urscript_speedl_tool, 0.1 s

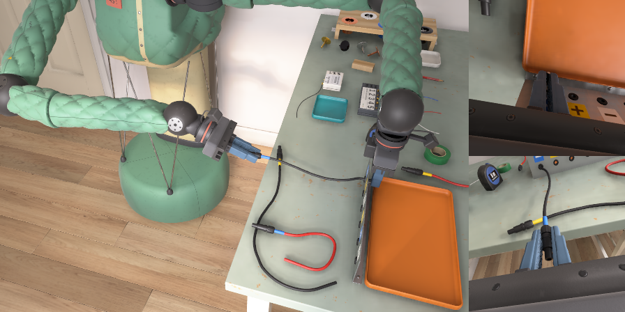R 45 728 776, 89 36 -27, -29 0 -96, 14. L 332 724 683, 0 100 1, -33 1 -94, 5. Camera 761, 0 69 73, 100 1 0

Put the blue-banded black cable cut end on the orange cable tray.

speedl(in_tool([0.026, 0.009, 0.059, 0.00, 0.00, 0.00]), a=5) # right
rq_move(255) # right
speedl(in_tool([0.069, 0.002, 0.000, 0.07, 0.03, 0.27]), a=5) # left
rq_move(255) # left
